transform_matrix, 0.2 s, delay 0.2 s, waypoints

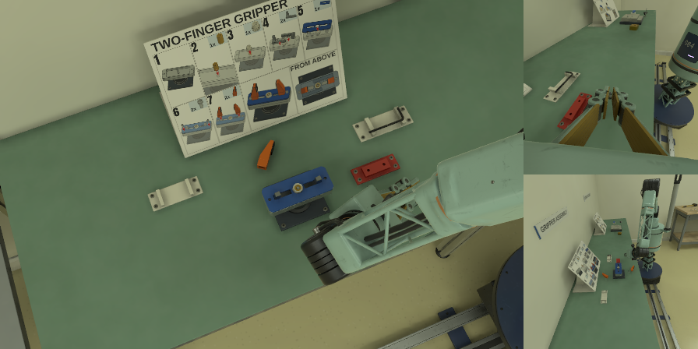R 637 197 58, -22 -80 -56, -91 37 -16, 8. Base. Camera 680 740 1244, 20 -31 -93, -85 -52 -1
matrix: -0.338 -0.915 -0.222 0.637 -0.479 0.370 -0.796 0.197 0.810 -0.163 -0.563 0.058; gripper: 0.008
base: 0.000 0.000 0.000

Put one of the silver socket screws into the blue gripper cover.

matrix: -0.607 -0.763 -0.222 0.656 -0.389 0.528 -0.755 0.219 0.693 -0.372 -0.617 0.083; gripper: 0.000
base: 0.000 0.000 0.001
